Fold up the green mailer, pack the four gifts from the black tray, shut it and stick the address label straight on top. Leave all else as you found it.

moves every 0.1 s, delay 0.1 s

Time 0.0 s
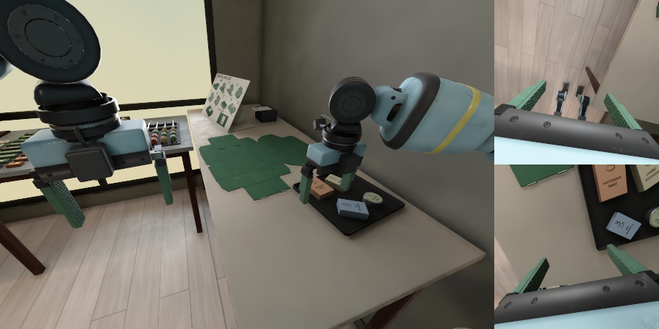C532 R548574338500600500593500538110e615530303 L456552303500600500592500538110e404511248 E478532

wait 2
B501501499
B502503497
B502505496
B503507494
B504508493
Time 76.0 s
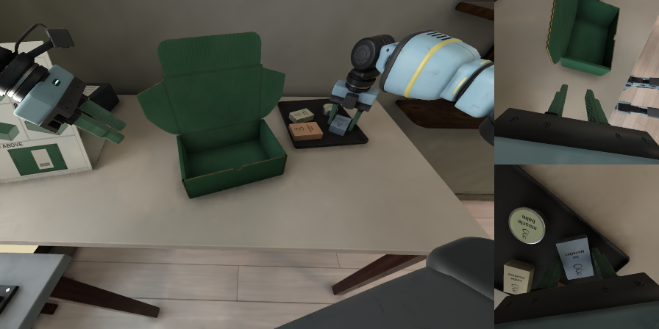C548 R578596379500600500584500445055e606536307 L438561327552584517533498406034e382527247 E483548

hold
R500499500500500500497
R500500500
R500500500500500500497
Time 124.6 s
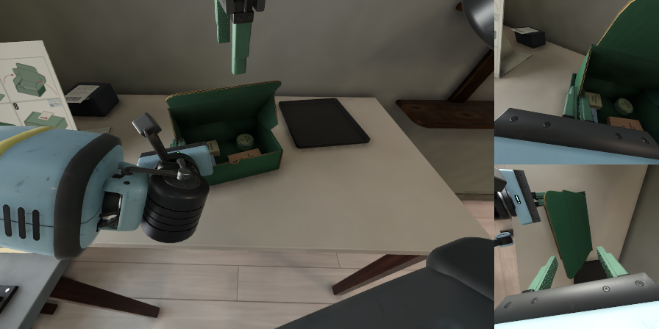C548 R495528338493598519467479592080e570502308 L464570330471534589595502530002e411519268 E483548

R494516520483501494500
R496510512490500497500
hold
hold
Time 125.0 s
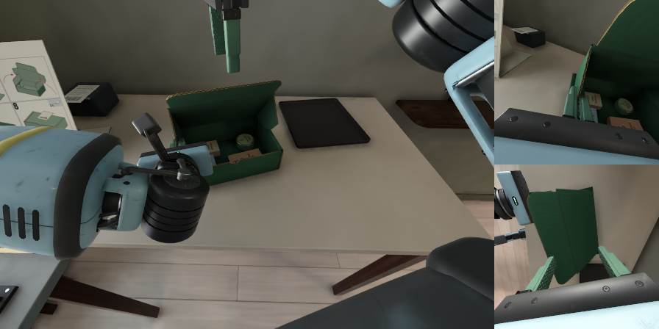C548 R493533345500600499466501594080e555506308 L464570330471534589595502530002e411519268 E483548

hold
R499513503500501500500
R497526504500502500500
R500532498e512513507
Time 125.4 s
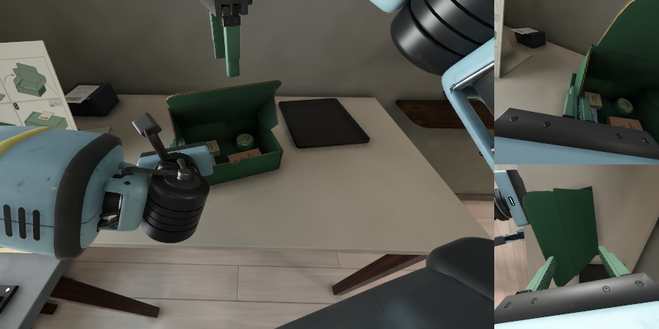C548 R492537345500600500467500594080e555507309 L464570330471534590595502530002e411519268 E483548

R503531491
R505531488
R503533491
R500531500 L500499500500500499500
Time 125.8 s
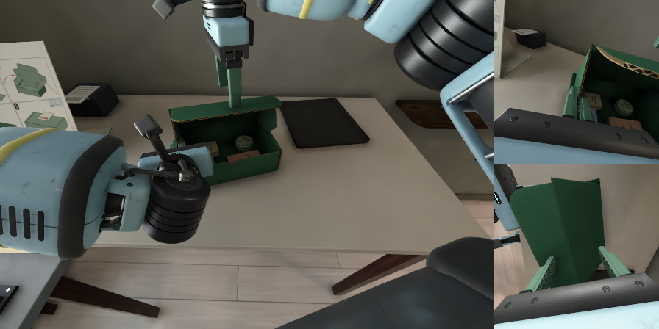C548 R493550342500600500468500595079e561513312 L464570330470533590595503530002e411519268 E483548

R498528508500500499488 L500499500
R499520507
R500512502501499500474
R500506499
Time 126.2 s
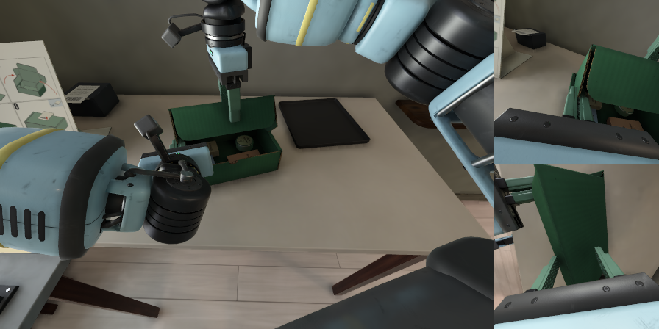C548 R493558343500600499468501595061e562518314 L464570330470533589595503531002e411519268 E483548

R500505499
R500504500
hold
hold
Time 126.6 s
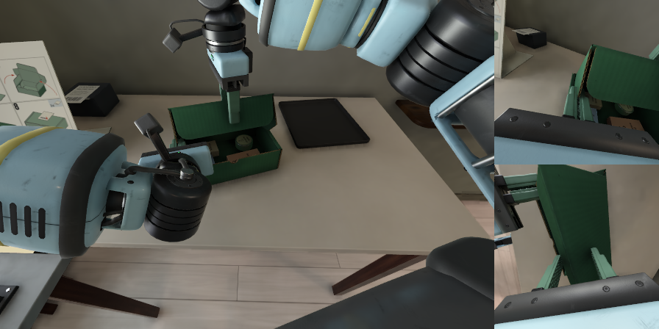C548 R493559342500600499467501595054e563519314 L464570330470534589595503531002e412519268 E483548

hold
L501499500501501499511
hold
hold
hold
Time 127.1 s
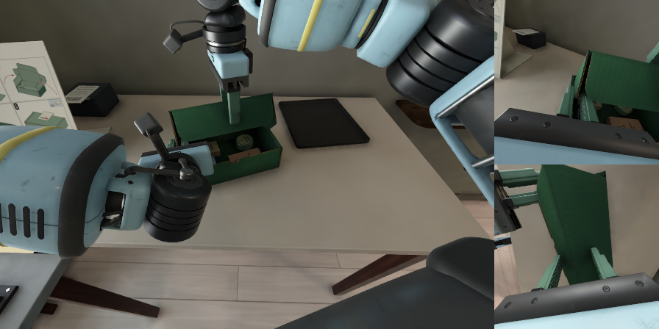C548 R493560343500600500468500595054e563519314 L464570331470533589595503531013e411519268 E483548

L501503495496500498500e500498499
L503509486489500496500e497495497
L502510479484500494500
L498508477482500494500
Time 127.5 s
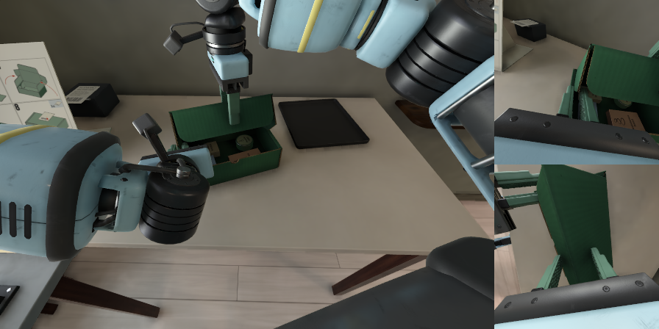C548 R493560343500600500468500595054e563519314 L465572327472544586595502530013e411518268 E483548

L491501478482499494507
L484495479482498493500
R501503498504500501500 L476489480483498493516e468488474
R503510494512500503500e521498500 L468484481484499494500
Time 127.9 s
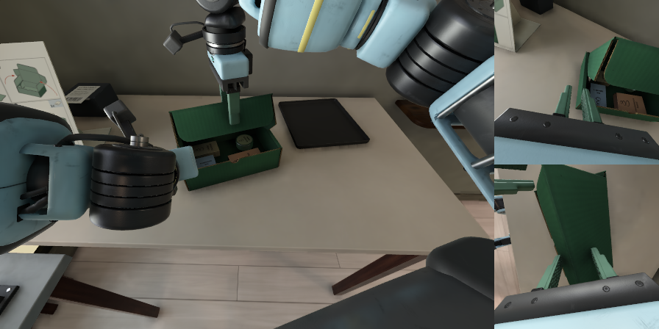C548 R493560343500600501468499595054e563519314 L460571317476567570595500532027e402516262 E483548

R504515491517501506497 L466483485485500495500
R504517490518500507500 L468485489488500496500
R503519491518500506500 L477489493492500497500
R502519492518500506500 L489495497
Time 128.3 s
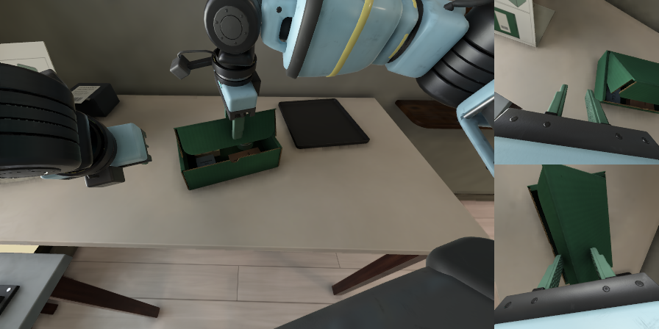C548 R494566339491596526469473591052e574520314 L446565311481581556595500532034e388513249 E483548

R502520494518500506500
R502520495518500506500
R502514495509499503503
R502503493492499497500e498496500 Le500500500
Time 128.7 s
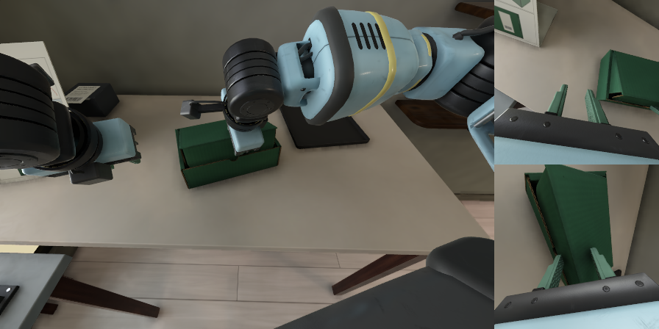C548 R495575336483585550473448581052e580523314 L445564311482582555595500532034e386513246 E483548

R503495492479500492507
R503494491474500491500
R502501492476500493500
R502514493483500495500
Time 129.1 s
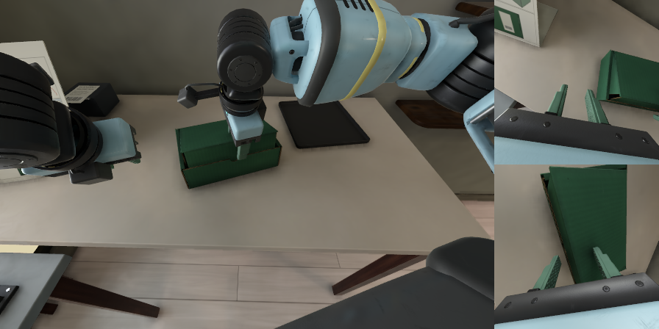C548 R497573333492597523469476592062e578522314 L445564311482582555595500532034e386512246 E483548

R501521495490500496500
R501520498
R500515499
R500515499498500499500
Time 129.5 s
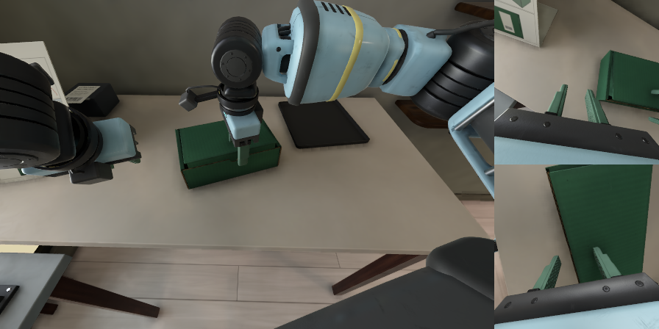C548 R497578332496599512468487594062e575525316 L445564311482582555595500532034e386512246 E483548

L500501502499500500500
hold
hold
R500502499e498499500 L501504504502501499466
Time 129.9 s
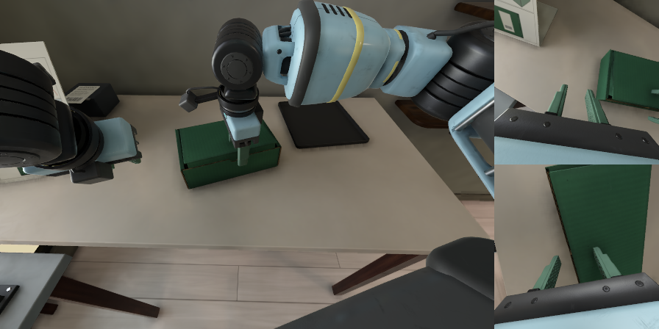C548 R497578332496599513468486594062e575526316 L445564311482582554595500532034e386512247 E483548

R501490499e499492499 L503507507504501499500
R504479501498503501500e506488497 L503508507505502499500
R510473503500509505460 L505507506505502499500
R518481506501517510460 L506509508506503499500
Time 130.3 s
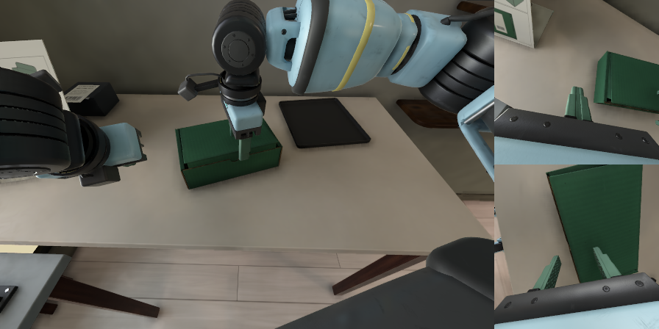C548 R498571331495599511472488595062e576522314 L446566313484579559595497530000e386514247 E483548

R524492510502524515460 L507511511507503498500
R528498512503527517460 L507513512508504498500
R528499512503527517470 L508513511508504498500e500511504
R528498512503527517500 L508514510508504498500e502510505
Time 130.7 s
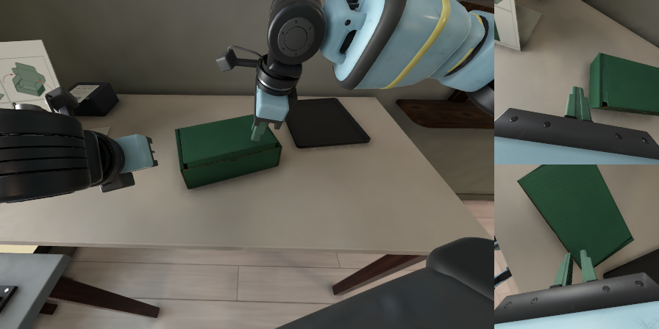C548 R509568336479596520510482598009e592523311 L449571317489573568597492524000e386519248 E483548

R528499512503527516500 L508514511508503498500
R528500513503528516500 L508515511508503498500
R526502513503528517500 L507516510507503498500
R522507512504526519500 L507515508506503499500
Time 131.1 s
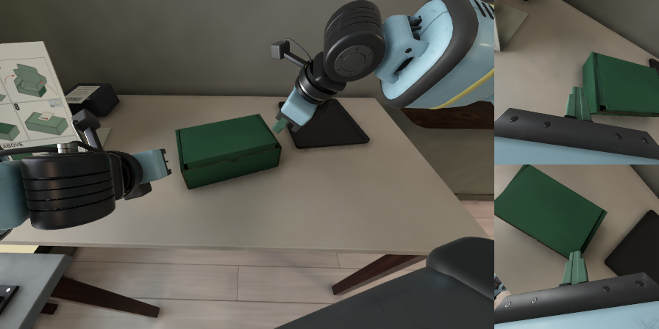C548 R521568341468588535552486584000e610529304 L453578322495565576597486518000e386525251 E483548

R517515512504524520500 L507514507505503499500
R509528513505520523500e525522481 L505513505
R500537513506516525500e519525484 L504512503501500500500
R496536509506512522500 L504511502501500500500
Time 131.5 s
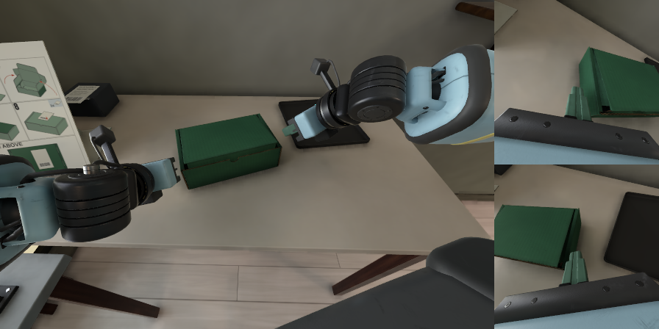C548 R527577347456572553579502561000e623536296 L455583325498560580598484514000e387531252 E483548

R495529506505509517500 L504510502
R493517502503505509500 L505507502
R491505498501502503500 L508503503e507499507
R491500497 L508500503
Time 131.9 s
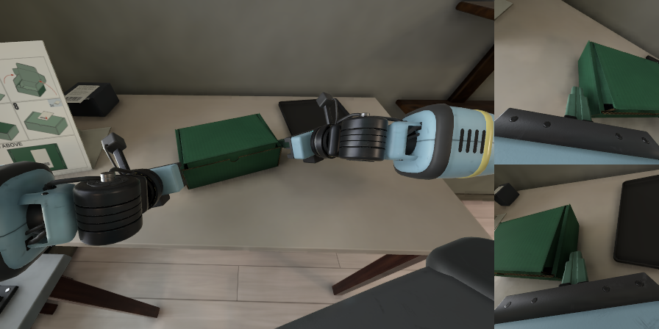C548 R524587348450560563584516553000e626546293 L458587326498560580598484514000e388534255 E483548

R493500497 L507500503
hold
R498500499 L502500500
hold
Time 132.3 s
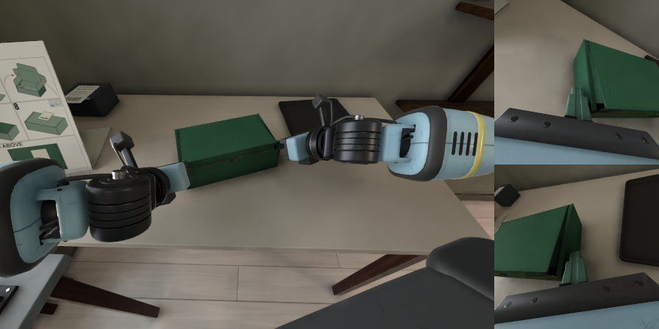C548 R522587348450559563584516552000e624547295 L460587326497560580598484515000e391534257 E483548

hold
R497495502494499498500 L501494503494500498500
R496488505488499496500 L500488506488500496500
R494482508483499494500 L499482509484501493500
R494479510480499493500 L497478511480501492500e501475497
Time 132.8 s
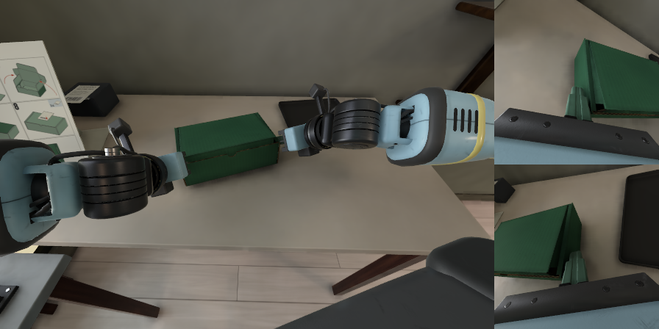C548 R521584349453568556585518550000e622544296 L459584328499569573597483517000e391531257 E483548

R493477513477499492500 L496476514478501491500
R492477516476500492500 L496476517477500491500
R491479517477500492500e460478522 L495479519477500491500
R491482517478499492500 L496481519478501491500
